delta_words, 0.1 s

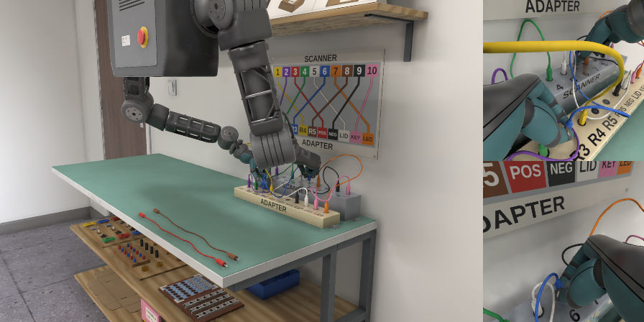R 239 337 1394, 11 82 56, 98 1 -21, 0, tips 15 37 124, 16 58 126, 7 45 63, -10 43 56. L 79 376 1435, 14 82 -56, -97 0 -24, 0, tips 15 -36 125, 16 -58 126, 6 -45 63, -10 -43 56. Base. Camera 444, 0 20 98, 100 0 0

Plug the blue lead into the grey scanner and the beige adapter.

R down 1t501513496i502487495m500500501r500500500 L left 1 down 2 near 1 close 1t501490497i501511497m500500500r500500500 B500500500
